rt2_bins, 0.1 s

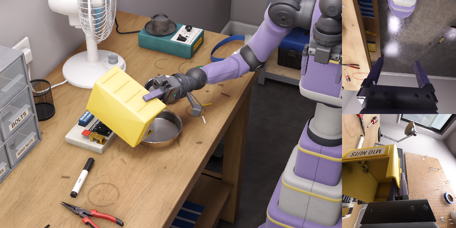R 352 -434 170, 91 -39 12, 4 37 93, 3. L 276 -20 325, 0 0 -100, 0 100 0, 68. Camera 1372 116 1072, -70 -33 -64, -42 91 -1

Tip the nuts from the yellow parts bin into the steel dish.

0 122 129 127 125 117 127 255 128 128 128 128 128 128 0
